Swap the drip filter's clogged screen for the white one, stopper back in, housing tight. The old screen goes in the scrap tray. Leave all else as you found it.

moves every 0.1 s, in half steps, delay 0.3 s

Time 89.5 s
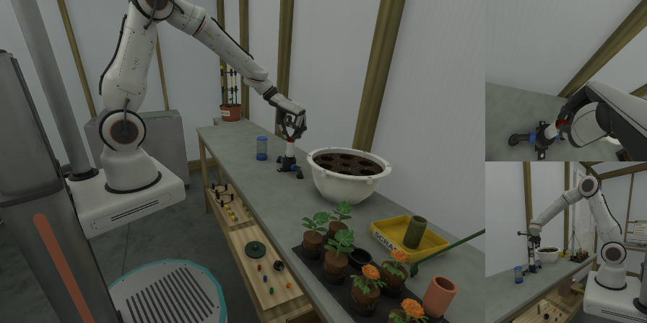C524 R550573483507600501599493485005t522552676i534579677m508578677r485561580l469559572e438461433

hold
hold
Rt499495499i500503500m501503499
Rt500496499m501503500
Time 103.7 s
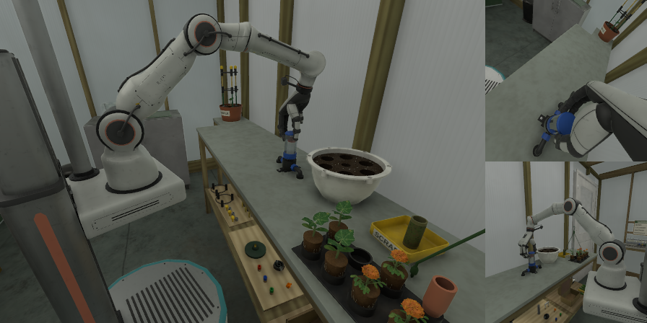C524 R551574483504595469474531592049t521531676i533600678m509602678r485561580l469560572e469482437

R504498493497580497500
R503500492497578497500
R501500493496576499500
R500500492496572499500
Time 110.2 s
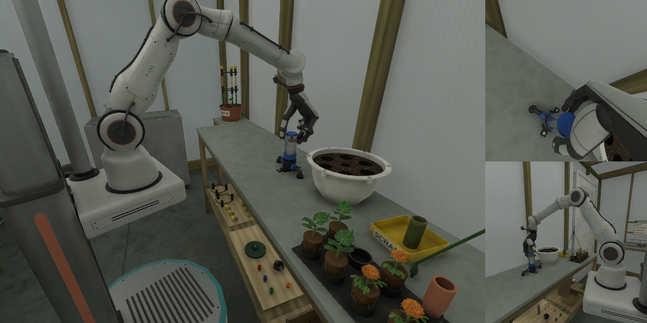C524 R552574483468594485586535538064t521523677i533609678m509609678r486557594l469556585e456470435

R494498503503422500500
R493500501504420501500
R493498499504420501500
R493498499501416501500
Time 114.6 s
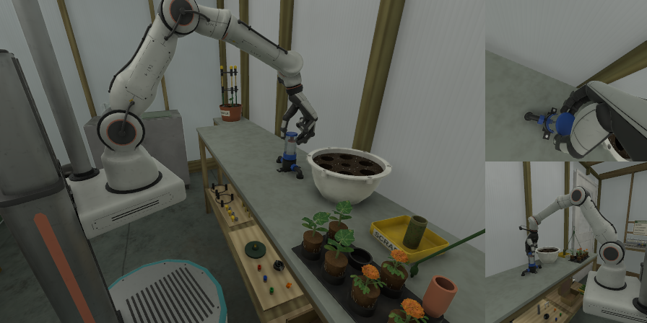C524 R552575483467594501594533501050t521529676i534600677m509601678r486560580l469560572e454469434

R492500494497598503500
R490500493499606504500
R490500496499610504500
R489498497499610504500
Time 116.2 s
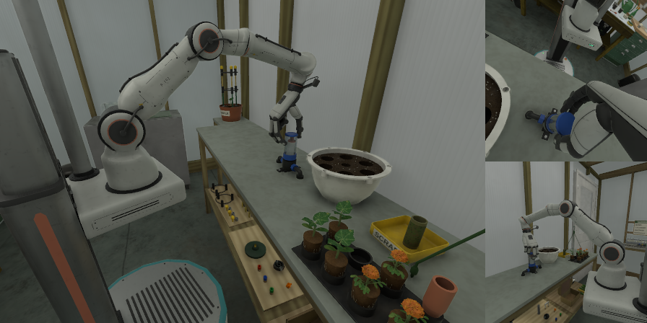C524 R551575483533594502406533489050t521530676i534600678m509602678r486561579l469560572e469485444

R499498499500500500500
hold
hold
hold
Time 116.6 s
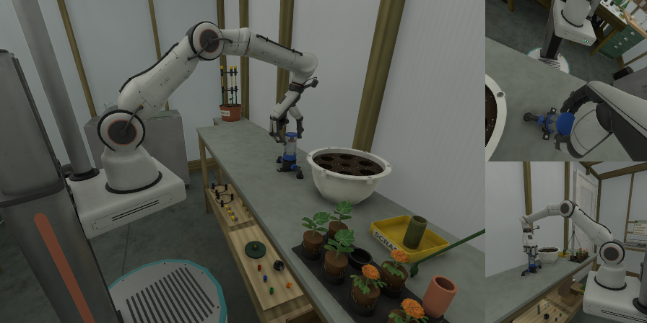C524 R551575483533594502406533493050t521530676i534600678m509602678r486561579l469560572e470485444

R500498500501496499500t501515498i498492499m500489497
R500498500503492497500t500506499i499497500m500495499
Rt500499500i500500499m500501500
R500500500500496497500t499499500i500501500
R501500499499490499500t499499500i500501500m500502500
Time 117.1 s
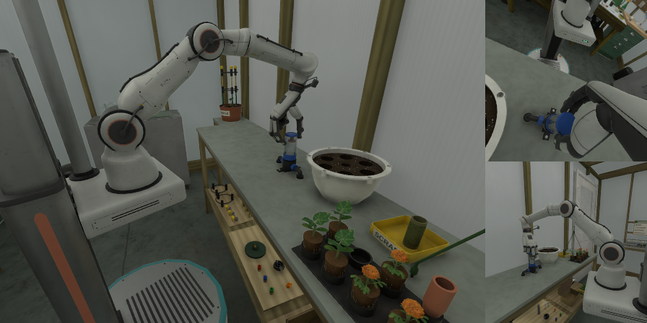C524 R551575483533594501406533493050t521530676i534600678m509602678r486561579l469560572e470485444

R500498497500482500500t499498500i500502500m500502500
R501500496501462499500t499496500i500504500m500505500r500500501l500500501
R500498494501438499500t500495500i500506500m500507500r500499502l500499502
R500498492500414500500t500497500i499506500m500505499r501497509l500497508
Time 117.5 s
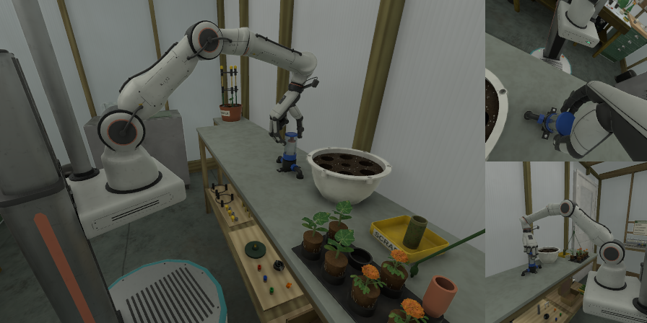C524 R551575483534594504407534488054t522528676i534603678m509604678r486561579l469560572e469485444

R504498490500396500500i500503500m500501499r500498506l501495507
R506500492500386500500m500499500l501498507
R506498494500386500500i500499500r500498505l501501504
R506498497499386499500l501501504
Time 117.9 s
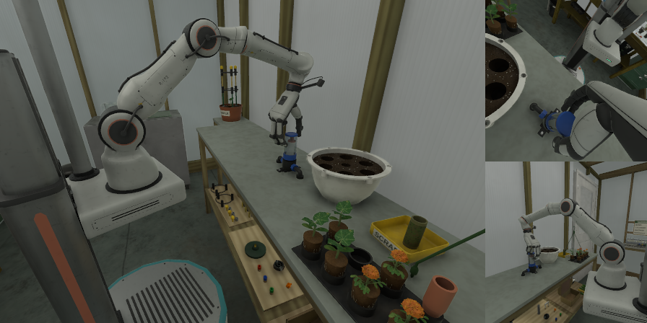C524 R551575483529594519421534449065t521523676i534609678m509610678r486559582l468558575e467483444

R507498499499386499500r500498504
R507498499499386499500r500500503
R507498499501388499500l500499501
R507496501501388499500
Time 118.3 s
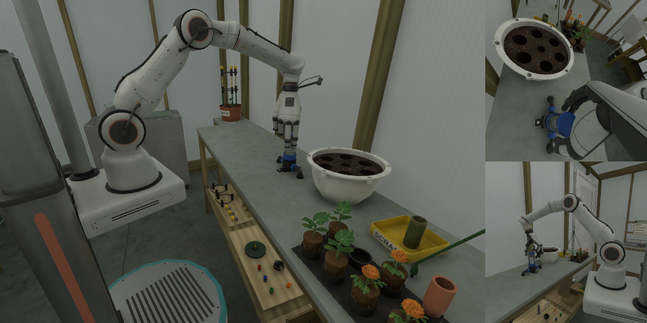C524 R551575483504594534487535407065t521523676i534610678m509610678r486556590l469556582e461477443

R504496504501392499500r499501501
R503498506501400499500
R503498506503410497500
R501496504503416497500l501500500
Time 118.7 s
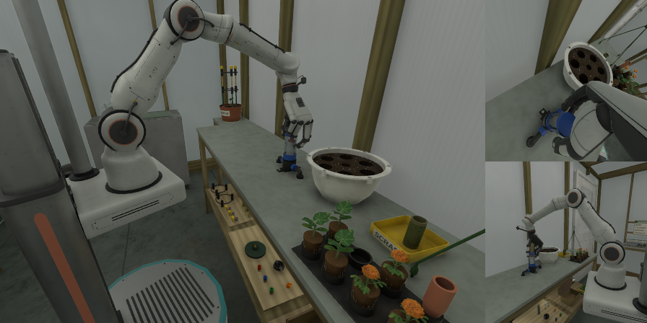C524 R552575483476594525562535430065t521523676i534609678m509610678r486556593l469555584e456472439

R499498504504418499500
R497498506504420499500
R499498504504422499500
R497498506503422500500
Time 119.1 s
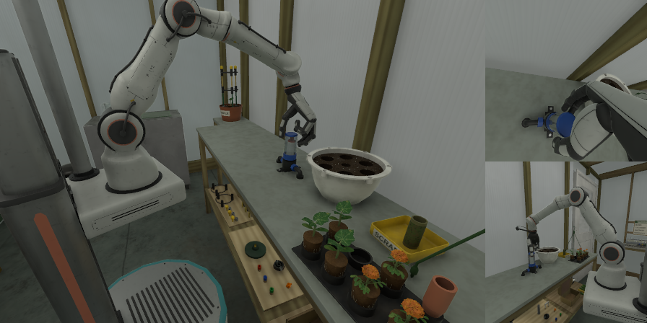C524 R552575483466594503593535488065t521523676i534609678m509609678r486557594l469555584e455470436

R496498504503422500500
R496498504504422501500
R494498503504424501500
R493498504504424501500
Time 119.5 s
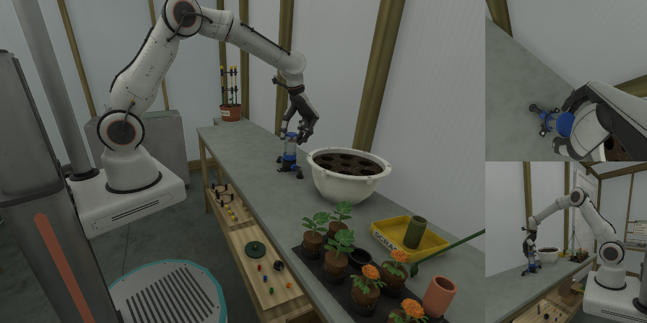C524 R552575483470594483583535543065t521523676i534609678m509609678r486557594l470555585e457471435

R492498503503422500500
R493498501501420501500
R492500500503416503500
R492498500503412503500
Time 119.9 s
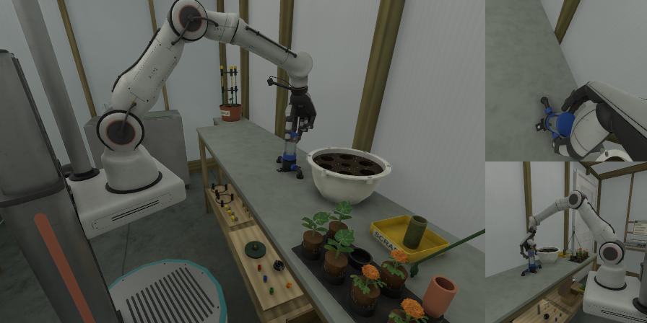C524 R552575483484594469545535582065t521523676i534609678m509609678r486557594l470555585e460473435

R492498497501408504500
R492498497500408503500
R490500496500408503500
R492500494500406503500
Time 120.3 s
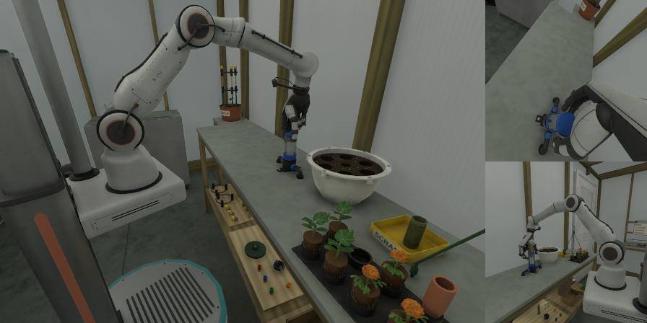C524 R551575483506594466487534593065t521523676i534609678m509609678r486557594l470555585e465478436

R493500496500414503500
R496500496500434503500
R496498496497458503500
R497500497497482503500
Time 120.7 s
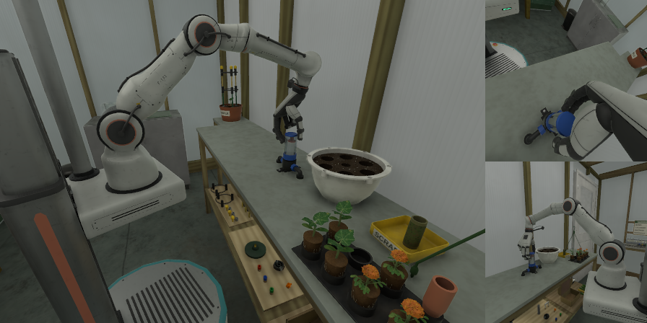C524 R551575483527594478429535561065t521523676i534609678m509609678r486557594l470555585e469482440

hold
hold
hold
R499498499500504500500t500505500i500495500m500495500
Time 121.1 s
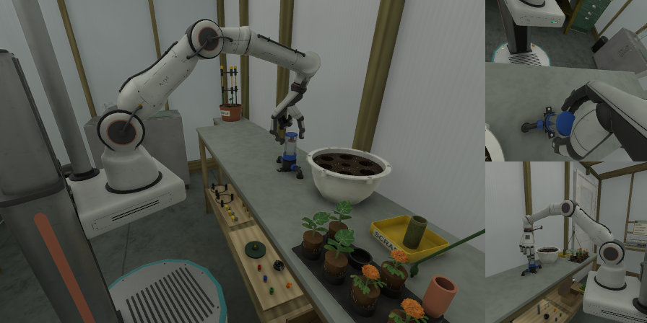C524 R551575483532594488412534533065t521523676i534609678m509609678r486557594l470555585e470484442

R499498499500506500500
R499498499500506500500m500495500
R497498500500508500500t500504500i500496500m500494500
R499498501500516500500i500496500
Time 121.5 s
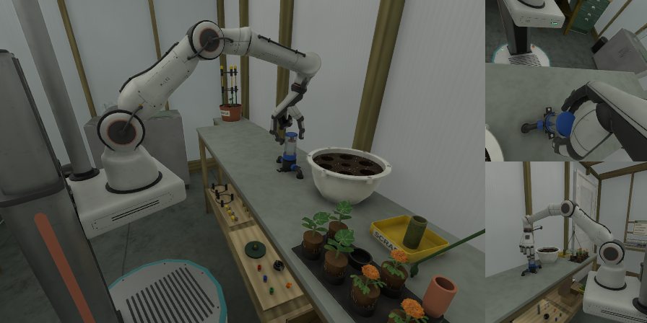C524 R551575483531594488412534534063t521524676i534608678m509608678r486557594l470555585e470485442

R500498500500528497500t500499500i500496500m500500499
R501498501500546497500t500504500i500499500m500498499
R501498501500564500500t501511498i499496499m500494498r500501497l500501497
R506498503500580500500t502519497i499493499m500490498r500500496l501500496
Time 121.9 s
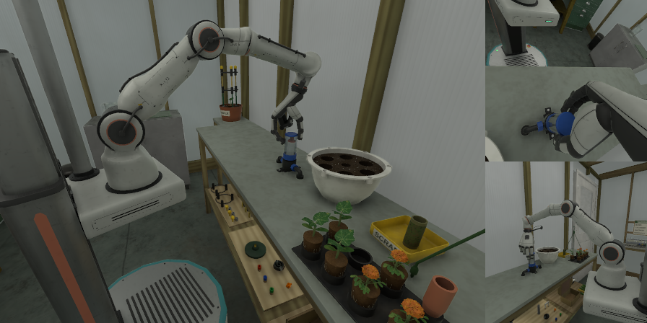C524 R551575483530594485415534541053t521528677i534603678m509603679r486557594l470555585e470485441

R506498503501590499500t502520496i499491498m500490497r500500496l501501496
R504498501500592497500t502520496i499490498m500488497r500500496l501501496
R506498500500590497500r500501496
R504498499500590497500r500501496l501501497
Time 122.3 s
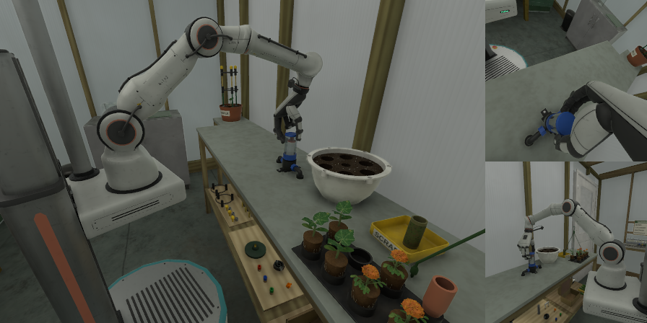C524 R551575484520594472442534574051t521530676i534602678m509603678r486557591l470556582e469483439

R504498499499590496500r500501496l500501497
R503498497497586497500
R503498497497582497500r500501496l500501497
R501498496496580499500
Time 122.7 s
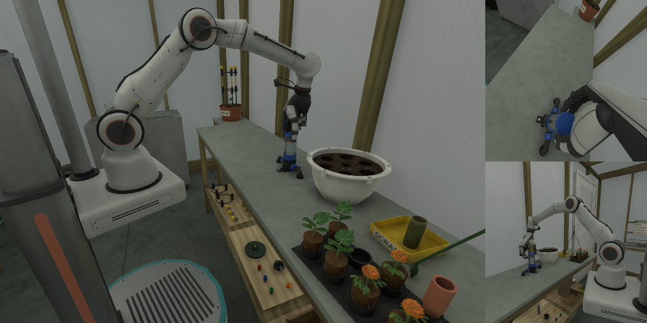C524 R552575484497594466502534594051t521530676i534601678m509602678r486558586l470557578e465478436

R501498496496578499500t503520496m499489497r500501497l500501497
R500500494496578499500
R500500494494576500500r499502498
R500500494496576501500
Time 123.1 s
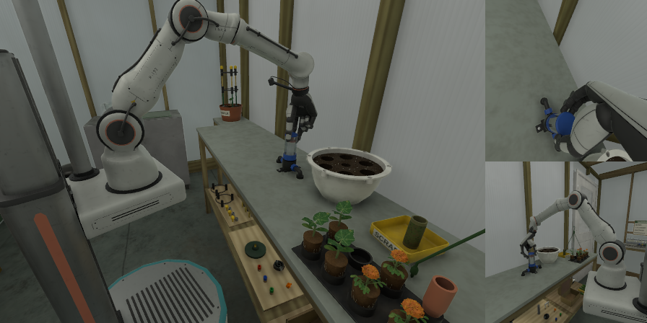C524 R552575483478594474557533575051t521530676i534601678m509602678r486558582l469559574e460473434

R500500494496576501500
R497500494496578501500
R497500494494582503500
R496500493494584503500
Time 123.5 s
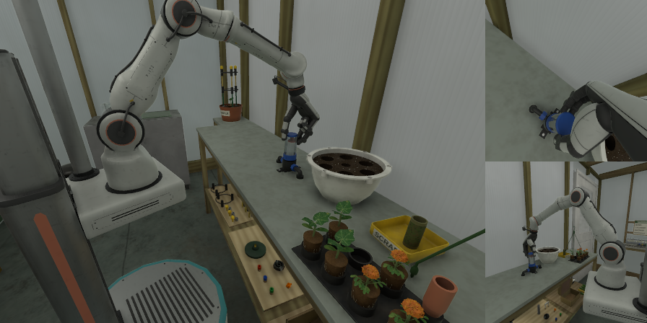C524 R552575483469594488587533537051t521530676i534601678m508602678r486560580l469559572e456470434

R494500494497588503500
R494500494497594503500
R492500494499604504500
R492500494499610504500
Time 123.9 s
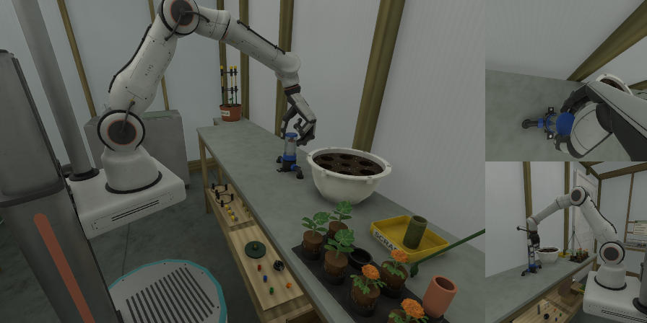C524 R552576483468594508592533481051t521529676i534601678m508602678r486560580l469559572e454469436

R492500497499610504500
R490498499500612506500
R490498501501614504500
R492500503501612504500
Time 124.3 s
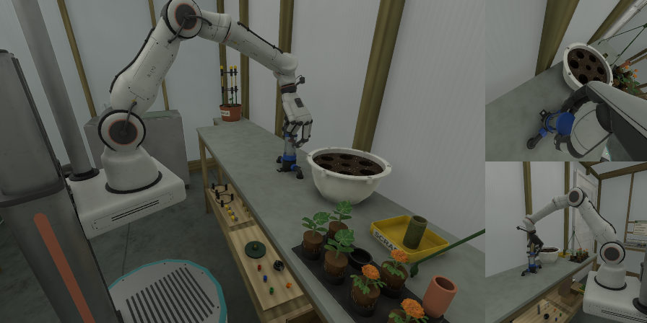C524 R552576482485594530547534418050t520530676i534601678m508602678r486560580l469559572e456472439

R492500506503612503500
R492498506503612503500
R494500506503612500500
R496500507503608500500
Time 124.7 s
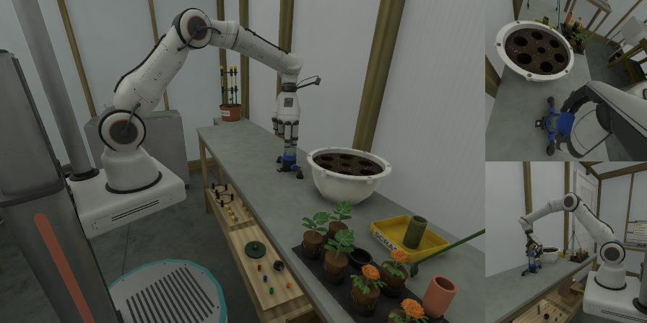C524 R551576482513594531469533411050t520530676i534601678m508602678r486560580l469559572e462478444

R497498506503590500500
R499498504504568499500
R499498501504538499500
hold
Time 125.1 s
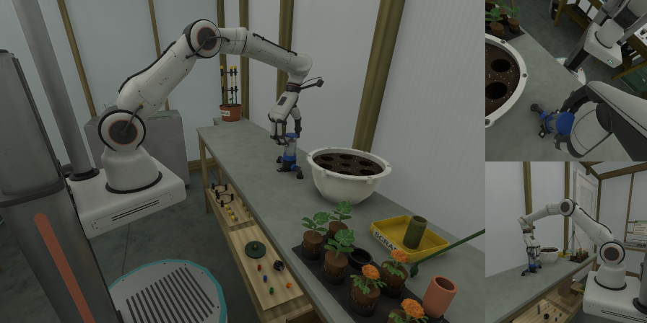C524 R551576483532594511413534463050t521531676i534602678m508602678r486560580l469559572e468484445

hold
hold
R500498500501500499500
Rt501511498i499495499m500494498
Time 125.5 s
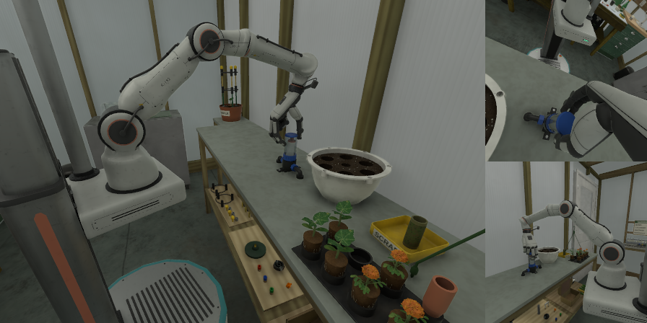C524 R551576483533594501406533493050t522531676i534602678m508602678r486560580l469559572e470486444

R499496499501496499500t500501500i500499500m500499500
R499494499500492497500t500499500i500501500m500501500
Rt500498500i500501500m500502500
R499494499501496499500t500498500i500502500m500502500
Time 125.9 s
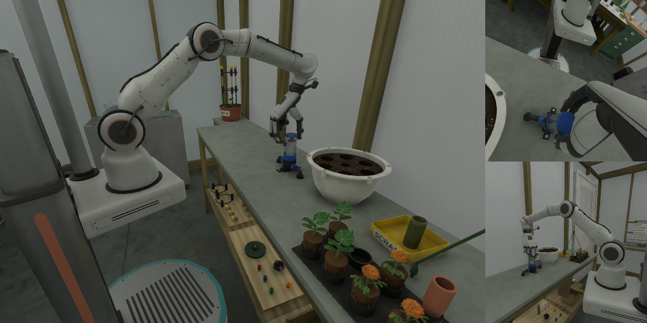C524 R551576483533594502406533493050t522531676i534602678m508602678r486560580l469559572e470486444

R500496497501490499500t500498500i500502500m500502500
R499496496500474500500t500495500i500505500m500505500r500498503l500499502
R499498496500452500500t500496500i499504500r500497509l501497507
R500498494500430500500r500500507l501498505
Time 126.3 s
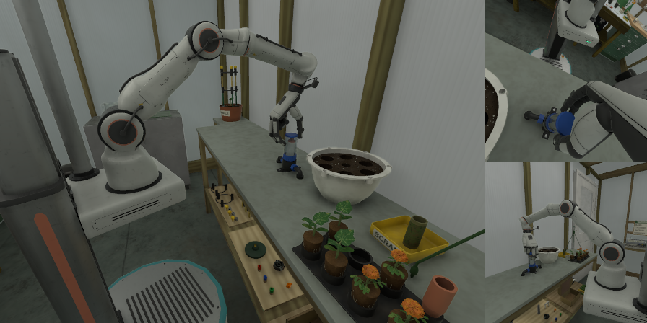C524 R551575483534594504407534489055t522528676i534604678m508605678r486560580l469559572e469485444

R503500492500406500500r500499504l502497505
R506500492500392500500r500500503l501498504
R506498492500388500500l501498504
R506498494500386500500r500500503
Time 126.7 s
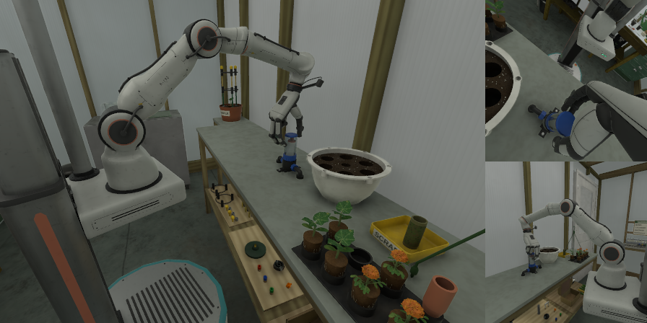C524 R551575483531594515416534458064t522524676i534609678m508609678r486558587l469557578e467483444

R507498496499386499500r500500503l500500502
R507498499500384497500r500500503l500501502
R507498501501386499500r500500503
R507498501501388499500l501501501
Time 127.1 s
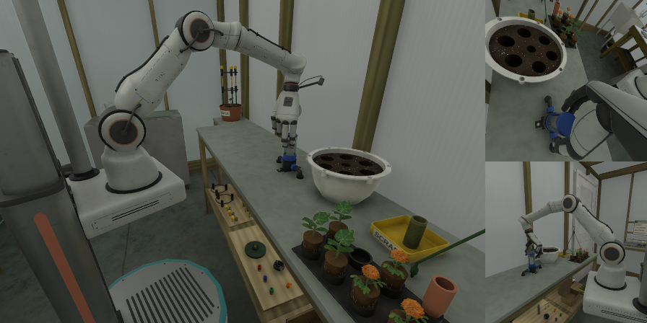C524 R551575483509594534475535410064t522524676i533609678m508610678r486558590l470554582e462478443

R506498503500390497500
R504496504500394497500
R503498506501402499500
R503498506504410499500
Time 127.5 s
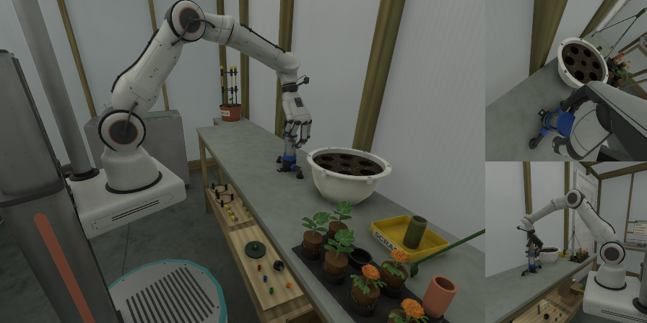C524 R552575483483594530545535418064t522524676i533609678m508610678r486557593l470555584e457472440

R501498504504414499500
R500498506504418499500
R500498506504422499500
R497498506504424499500
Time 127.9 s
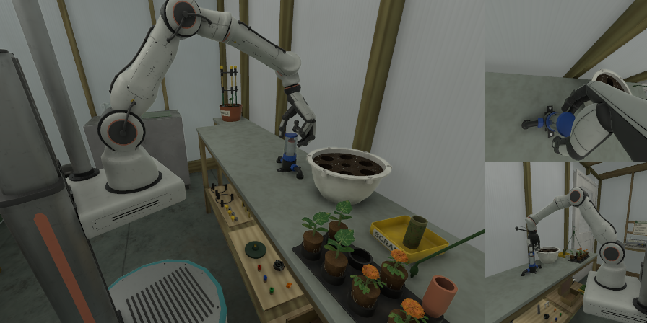C524 R552575483465594506592535480064t522524676i533609678m508610678r486557594l470555584e455470436

R496498504503422500500
R496498504503424500500
R496498504504426501500
R494498503504424501500
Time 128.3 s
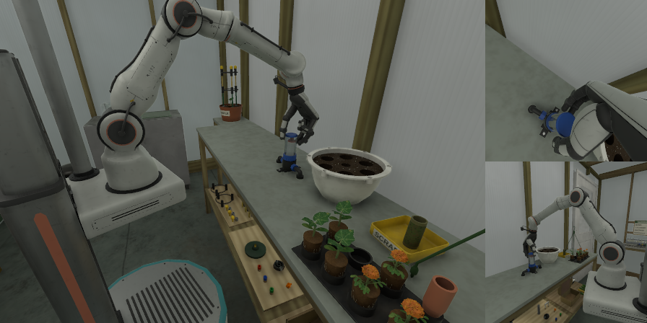C524 R552575483468594485586535537064t522524676i533609678m508610678r486557594l470555584e456471435

R494498503504424501500
R492498503504420501500
R492500500501418501500
R492500500501414501500
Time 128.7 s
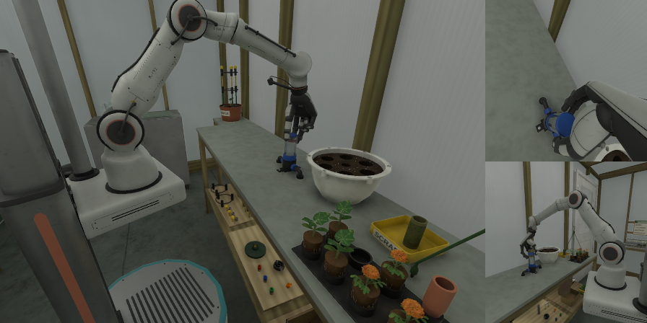C524 R552575483481594470552535578064t522524676i533609678m508610678r486557594l470555584e460473435

R492498500503412503500
R492498497501408504500
R490500496500406503500
R490500496500406503500
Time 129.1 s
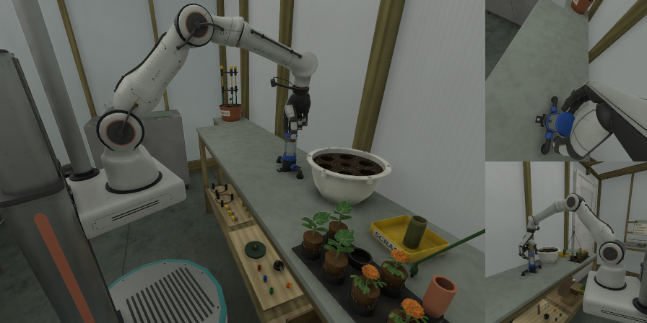C524 R551575483503594465495535594064t522524676i533609678m508610678r486557594l470555584e464477436

R493498496500410503500
R496500496500424503500
R497500494499444501500
R496500496497470503500
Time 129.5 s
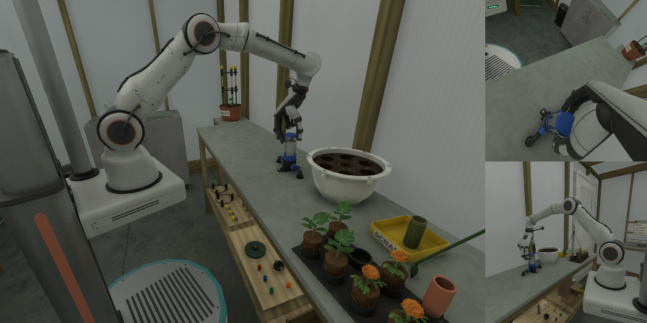C524 R551575483525594476435535568064t522524676i533609678m508610678r486557594l470555584e468482439

hold
hold
hold
R499498499500502500500t499503500i500497500m501497500
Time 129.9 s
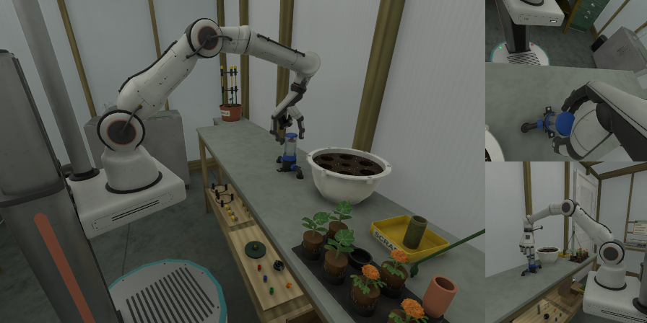C524 R551575483532594488412534534064t522524676i533609678m508610678r486557594l470555584e469484441

R499498499500504500500t499505500i500495500m501495500
R499498499500506500500m500495500
R499498499500506500500t500504500i500495500m500494500
R499498501500514500500t500503500i500495500m500494500
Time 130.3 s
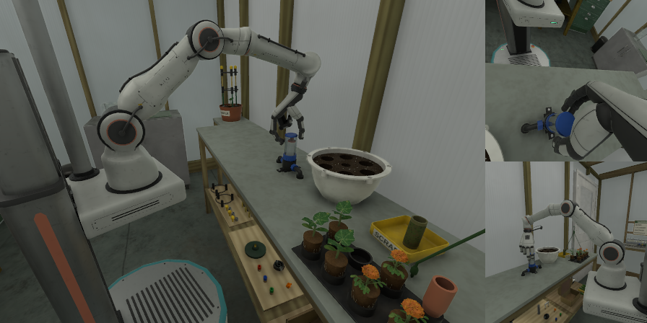C524 R551575483532594488412534534063t522524676i533609678m509609678r486557594l470555584e470485442

R499498501500524500500t500499500i501500500m500499499
R501498501499540499500t501510498i499496499m500496498r500500498l500500499
R503498503500556497500t502522496i499491498m499491497r500500496l500500496
R503498503501570499500t503530493i498486497m499487496r500500496l501500496
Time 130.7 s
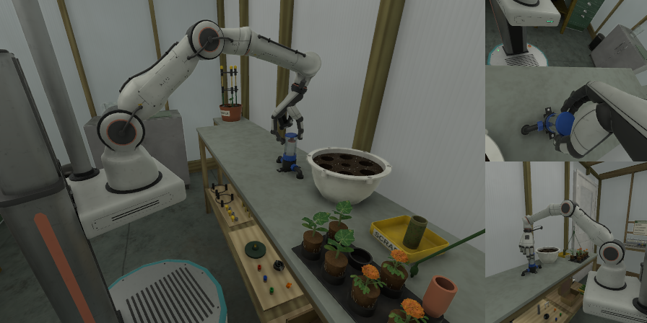C524 R551575483531594486414534538054t521528676i534604678m509604678r486557594l470555584e470485442

R504498501501580499500m499487496r500500496l501501496
R504498501500584497500t503529493i498485497m500485496r500500496l501501496
R504498501499582496500r500500496
R504498501497582497500r500501496l500501497
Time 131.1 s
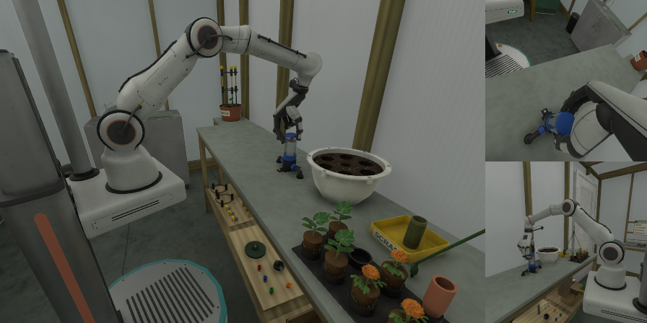C524 R551575483522594474437534570051t521531676i534602678m508603677r486557590l470556581e469483440

R504498499497580497500r500501496l500501497
R504498499497576497500
R503498497497574497500r500501496l500501497
R503498497497574497500
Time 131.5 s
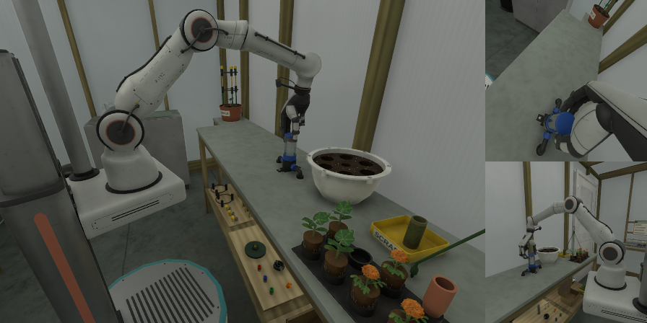C524 R551575484505594466483534593050t521531676i534602678m508602678r486557586l470557577e466479437

R503498497494574497500
R500498497493570499500r499502498l500501499
R500498497494568500500
R501498496496568501500
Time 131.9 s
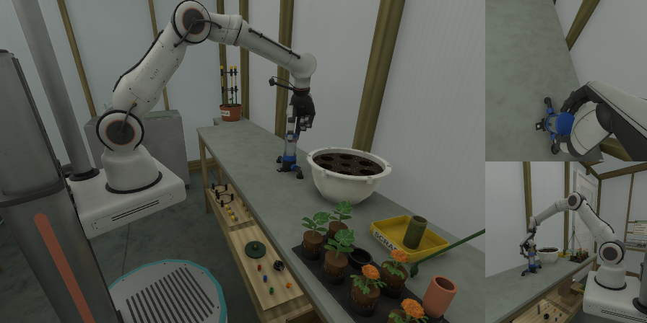C524 R552576483483594472543533584050t521530676i534601678m508602678r486559581l469558573e461474434

R500498494496568501500
R499498496494568500500
R499498496494568503500
R499498493496570504500
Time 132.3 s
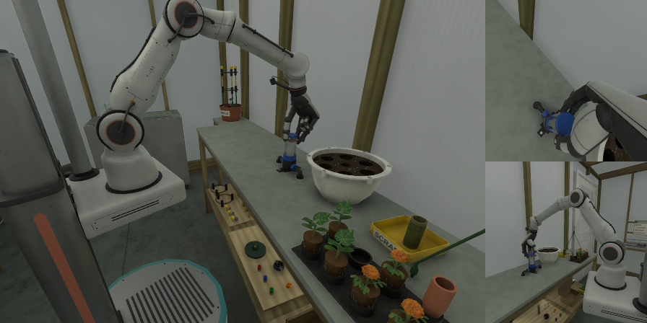C524 R552576483471594484580533550050t520530676i534601678m508602678r486560580l469559572e457471434

R499500493496574504500t508530493r500501499
R497500492494578503500
R496498493496584504500t511530493
R496498493497590506500t515529493i497487497
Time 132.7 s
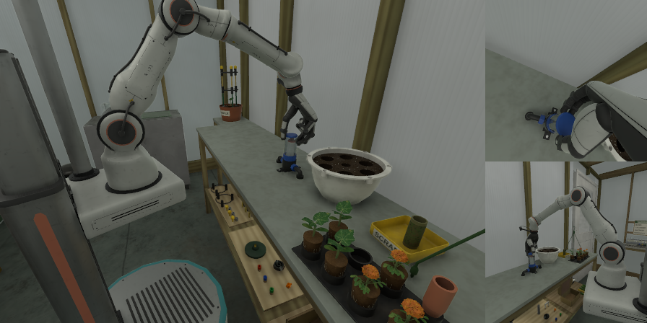C524 R552576483467594501594533504050t517530676i534601678m509602678r486560580l469559572e454469434

R494500494496596507500t520529494
R492500497496604507500t525529494m499486496
R496498504497606506500t517526495
R500500508497584506500
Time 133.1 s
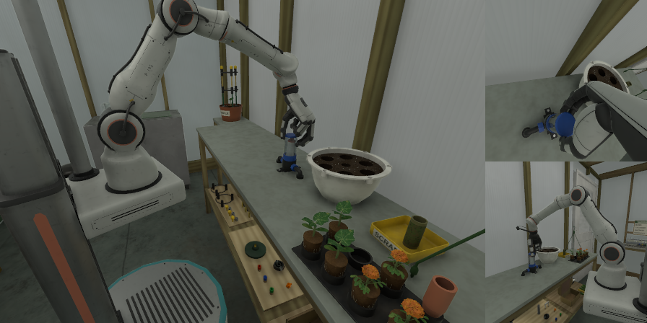C524 R552576482474594521580533449046t507533674i535599677m509601678r486561579l469559572e453469436

R506500511497554506500
R507500510500542506500
R507500510500540506500
R508500508501540504500
